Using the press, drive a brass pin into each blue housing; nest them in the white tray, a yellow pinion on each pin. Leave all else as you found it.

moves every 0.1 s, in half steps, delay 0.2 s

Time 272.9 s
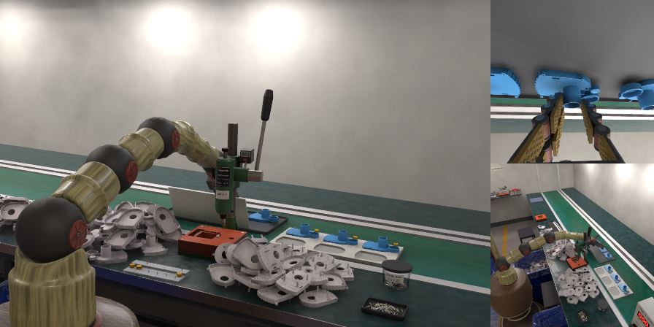C511 R494634749520568570404500528027e446554606

R482402465
R470400444504500499500
R463412431503498500500
R458422422503498500500
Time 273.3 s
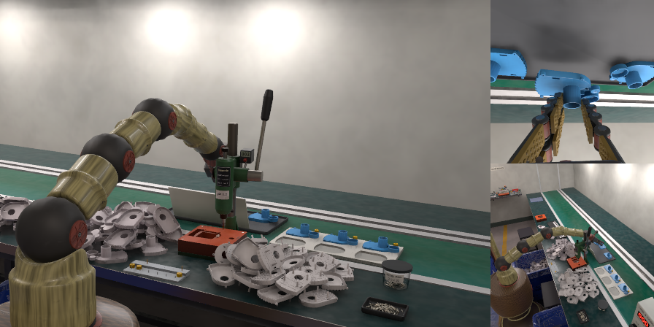C511 R490617744521566572404500528027e443536599

R459426421503498500500
R458432416503500500500
R458440411
R460450404
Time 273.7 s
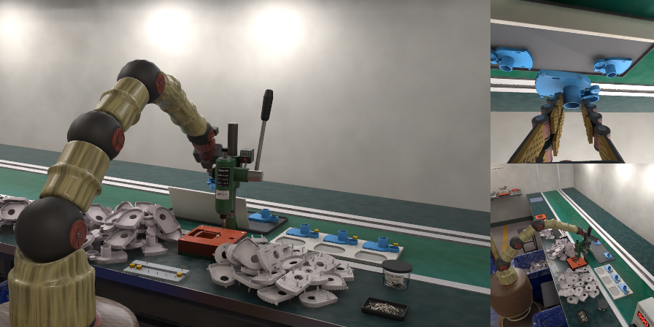C511 R480601725521563575404500527027e437514585

R460462398500502503500
R463478392
R465490391497504503500
R470500388496504501500
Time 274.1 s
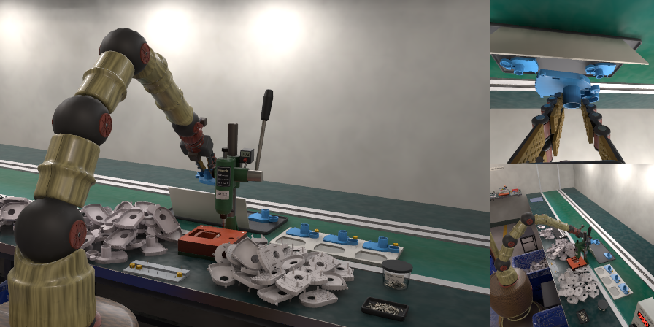C511 R473595708521563575404499529027e430498569

R472508387496504501500
R473512386494504503500
R473512386494506503500e480472437
R473512386494506503500
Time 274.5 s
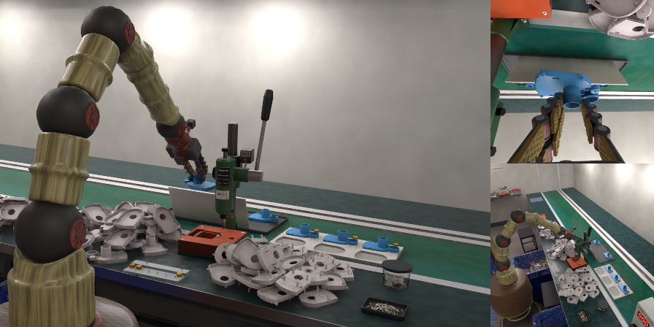C511 R466596686523565573405499531027e425489554

R473514386494504503500
R473514386496504501500
R473516386496506501500
R475518387494506503500
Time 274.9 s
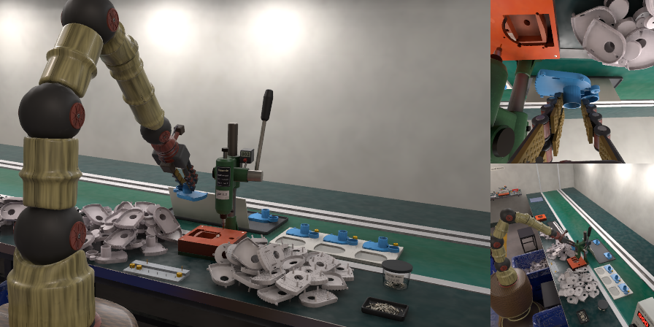C511 R459599660525567570407498535027e420485538

R483524390494508503500
R498538395496514501500
R515554402497520500500
R532568413499524499500
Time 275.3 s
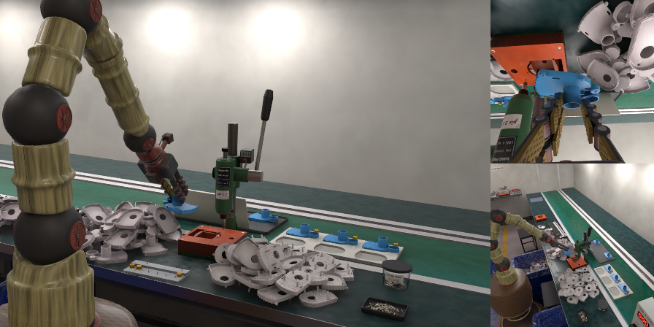C511 R455603641528569567409498541027e416482525

R544578427500526497500
R542582442500524497500
R534584455500520497500
R521580473
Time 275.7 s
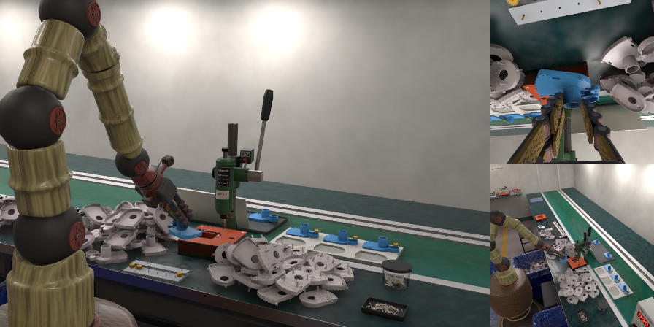C511 R462619627540569561416499555027e417486527

R508574488500506500500
R503552497
R500532497
R500512497
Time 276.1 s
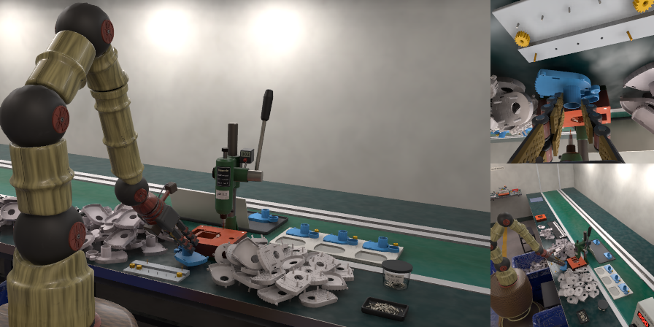C511 R465634623544568558420500560027e421493538

hold
hold
R500500497500500500511
hold
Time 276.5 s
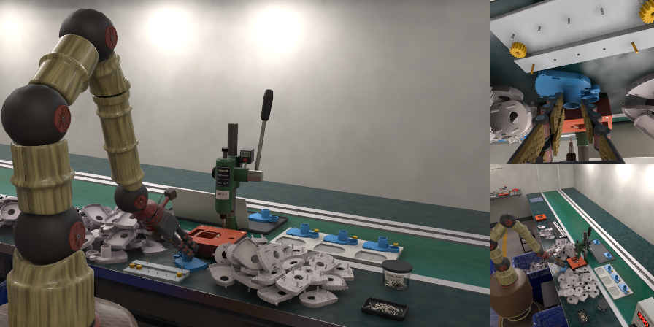C511 R465635623544568559420500560027e421494540

hold
hold
hold
hold
hold
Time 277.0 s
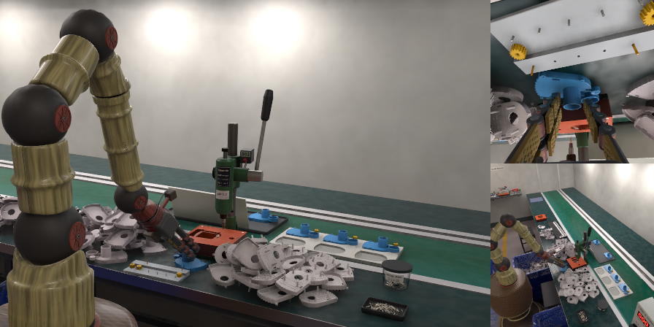C511 R465636623544568559420500560038e421494540

hold
R495480488500498500500
R488464478496494498506
R487452474486480491500
R492456480474464481500
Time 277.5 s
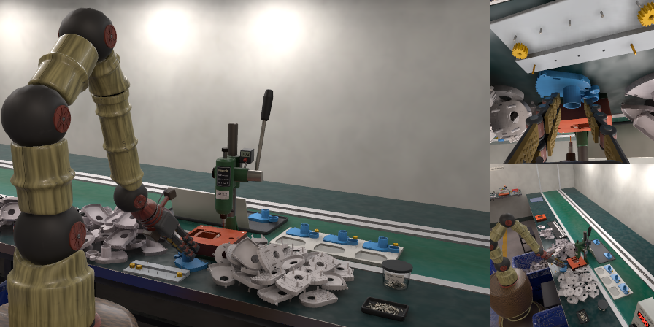C511 R463633622543569559419501558038e420492536

R500466492467450473500
R504480499466446472500
R506486500466444472500
R506484500469442472500
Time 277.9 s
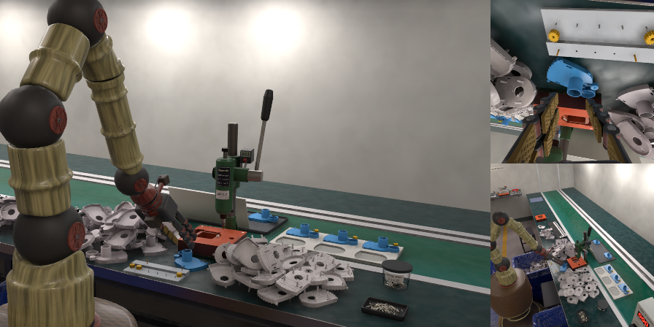C511 R463626619537574556407524529044e419486529

R506482500469440472500
R507484499470440473500
R506486500471440475500
R507486499471440475500
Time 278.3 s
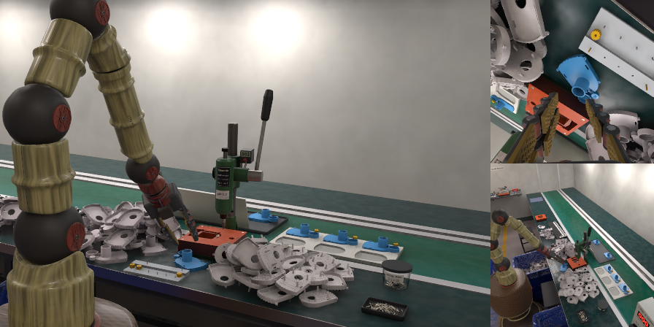C511 R463623620529580552412544483044e421482529

R507486499473438473500
R507488499474438475500
R507490499474438475500e511492515
R507488499474438475500e509494513
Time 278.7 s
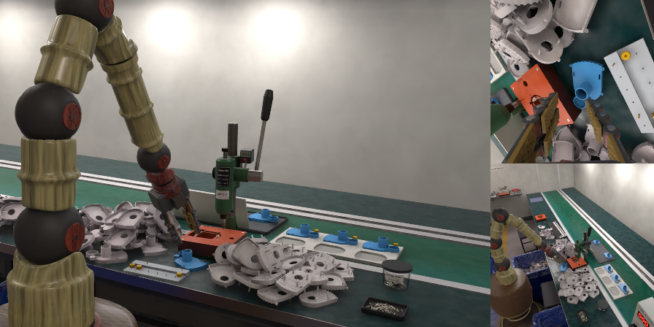C511 R465621620522585547438550440044e422479530

R508490500477436475500e508500512
R507494499477436478500e507504510
R507492499477436478500
R507492499477436478500
